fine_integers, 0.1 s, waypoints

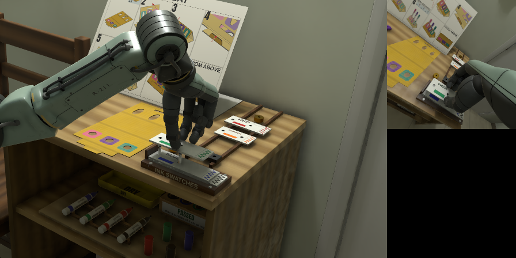R 526 -236 77, 0 0 -100, 97 24 0, 25, tips 20 34 148, 31 77 149, 8 80 150, -14 51 67. Camera -122 -898 537, 65 63 -43, 73 -68 9
52604,-23627,7684,-19308,-24748,-63,2506,1971,3396,14805,3065,7658,14937,805,7966,14974,-1363,5131,6709

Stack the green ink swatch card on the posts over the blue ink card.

52609,-23635,7173,-19330,-24785,-24,1044,2024,4007,14668,3055,7628,14923,789,7631,14868,-1361,5135,6701
